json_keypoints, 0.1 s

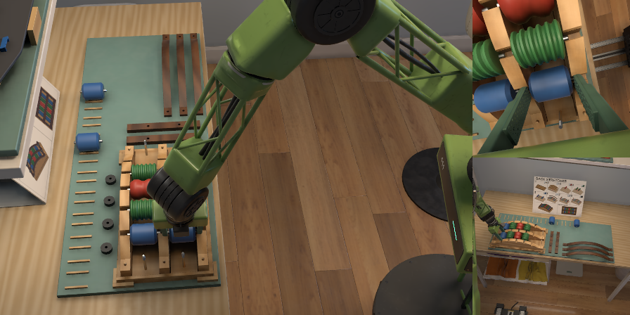R 788 188 868, 6 -32 -95, -98 -18 0, 66. Base. Camera 605 1011 2001, 5 -68 -73, -100 -9 1
{"arm": {"points": [780.4, 226.0, 981.4, 830.1, 195.5, 868.0, 745.6, 179.7, 867.8]}, "base": [0.0, 0.0, 0.000]}

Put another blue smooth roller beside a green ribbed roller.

{"arm": {"points": [780.2, 225.8, 981.3, 830.2, 195.4, 868.0, 745.6, 179.6, 867.6]}}
